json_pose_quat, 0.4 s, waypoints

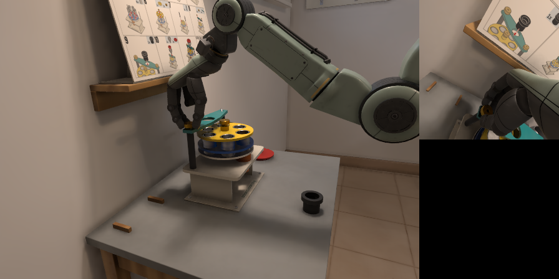R 661 -201 223, 0 0 -100, 90 -43 0, 17, tips 18 37 148, 31 73 150, 8 73 150, -13 49 75. Camera 500 439 397, 17 -93 -32, -99 -15 -6
{"arm": {"position": [0.661, -0.201, 0.223], "rotation": [0.001, -0.845, -0.535, 0.000], "gripper": 0.017, "thumb": [0.018, 0.037, 0.148], "index": [0.031, 0.073, 0.150], "middle": [0.008, 0.073, 0.150], "ring": [-0.013, 0.049, 0.075]}}

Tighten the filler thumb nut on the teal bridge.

{"arm": {"position": [0.662, -0.197, 0.224], "rotation": [0.001, -0.938, -0.348, -0.002], "gripper": 0.000, "thumb": [0.024, 0.072, 0.134], "index": [0.027, 0.054, 0.143], "middle": [0.007, 0.056, 0.142], "ring": [-0.013, 0.050, 0.070]}}
